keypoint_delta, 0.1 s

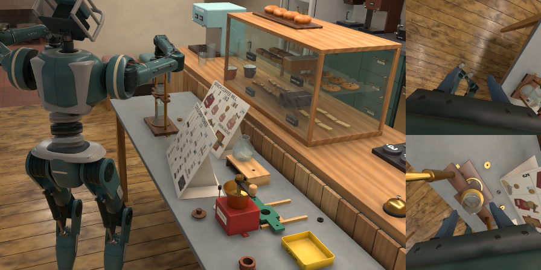R -201 708 2243, 0 100 -1, 100 0 -3, 72. L -726 645 2187, 0 100 1, 89 0 46, 65. Base. Camera 982, 1 42 91, 100 -3 0

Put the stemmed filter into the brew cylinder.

R523475495501500488500500513 L500500500 B500500500
